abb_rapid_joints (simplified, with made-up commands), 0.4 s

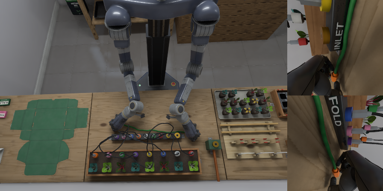R joints 3 11 -16 80 -50 -81 17, 463 -318 4, -29 -68 -68, 94 -32 -8, 19, tips 16 23 107, 17 71 108, 6 44 74, -10 40 66, -21 39 59. L joints 0 20 -29 71 -43 -73 15, 547 219 5, -1 73 -68, -100 5 7, 19, tips 17 -23 107, 17 -71 108, 6 -43 74, -10 -40 66, -22 -39 59. Torso joints 658. Base. Camera 734 -61 1143, -37 -4 -93, 2 100 -5
T_ROB_R: MoveAbsJ [3.0,10.9,-15.8,80.4,-50.4,-80.7,17.5], v10, fine, tool0;
T_ROB_R: g_MoveTo 19.3;
T_ROB_R: Set_thumb [16.5,22.9,106.5];
T_ROB_R: Set_index [17.0,70.9,108.1];
T_ROB_R: Set_middle [6.0,43.5,74.5];
T_ROB_R: Set_ring [-10.0,40.1,66.4];
T_ROB_R: Set_little [-21.0,39.1,59.4];
T_ROB_L: MoveAbsJ [0.4,20.3,-28.5,70.9,-43.2,-72.9,14.6], v10, fine, tool0;
T_ROB_L: g_MoveTo 19.0;
T_ROB_L: Set_thumb [16.5,-23.0,106.6];
T_ROB_L: Set_index [16.8,-70.5,107.8];
T_ROB_L: Set_middle [6.0,-43.4,74.5];
T_ROB_L: Set_ring [-9.8,-40.2,65.6];
T_ROB_L: Set_little [-21.7,-39.0,59.3];
Set_torso [657.8];
Set_base [0.0,0.0,0.0];

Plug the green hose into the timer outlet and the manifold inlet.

T_ROB_R: MoveAbsJ [3.0,10.9,-15.8,80.5,-50.4,-80.7,17.4], v10, fine, tool0;
T_ROB_R: g_MoveTo 8.4;
T_ROB_R: Set_thumb [17.3,28.5,105.1];
T_ROB_R: Set_index [18.0,63.0,106.6];
T_ROB_R: Set_middle [6.0,43.5,74.6];
T_ROB_R: Set_ring [-10.7,40.3,66.0];
T_ROB_R: Set_little [-20.7,39.3,59.5];
T_ROB_L: g_MoveTo 9.2;
T_ROB_L: Set_thumb [17.4,-28.1,105.2];
T_ROB_L: Set_index [17.9,-63.1,106.8];
T_ROB_L: Set_middle [5.9,-43.4,74.6];
T_ROB_L: Set_ring [-9.8,-40.2,65.8];
T_ROB_L: Set_little [-21.4,-38.8,58.5];
Set_base [0.1,0.1,0.0];
